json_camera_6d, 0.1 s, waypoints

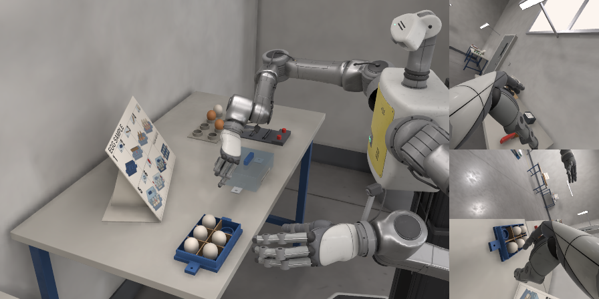R -15 89 1482, -45 82 36, 13 45 -88, 30, tips 13 19 134, 17 83 136, 7 47 80, -11 44 71. L 94 159 881, -85 0 52, 52 -15 84, 104, tips 9 10 133, 25 -112 135, 7 -113 135, -11 -113 131. Base. Camera 936, 1 -88 -48
{"right": {"position": [-0.015, 0.089, 1.482], "rotation": [0.885, 0.346, 0.311, 0.132, 0.454, -0.881], "gripper": 0.030, "thumb": [0.013, 0.019, 0.134], "index": [0.017, 0.083, 0.136], "middle": [0.007, 0.047, 0.080], "ring": [-0.011, 0.044, 0.071]}, "left": {"position": [0.094, 0.159, 0.881], "rotation": [-0.082, -0.989, -0.127, 0.516, -0.151, 0.843], "gripper": 0.104, "thumb": [0.009, 0.010, 0.133], "index": [0.025, -0.112, 0.135], "middle": [0.007, -0.113, 0.135], "ring": [-0.011, -0.113, 0.131]}, "base": [0.000, 0.000, 0.000]}

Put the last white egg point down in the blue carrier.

{"right": {"position": [-0.016, 0.051, 1.553], "rotation": [0.895, 0.393, 0.212, 0.007, 0.462, -0.887], "gripper": 0.030, "thumb": [0.014, 0.019, 0.134], "index": [0.017, 0.083, 0.136], "middle": [0.007, 0.048, 0.079], "ring": [-0.011, 0.044, 0.071]}, "left": {"position": [0.094, 0.159, 0.881], "rotation": [-0.083, -0.988, -0.127, 0.516, -0.151, 0.843], "gripper": 0.104, "thumb": [0.009, 0.010, 0.133], "index": [0.025, -0.112, 0.135], "middle": [0.007, -0.113, 0.135], "ring": [-0.011, -0.113, 0.131]}, "base": [0.000, 0.001, 0.000]}
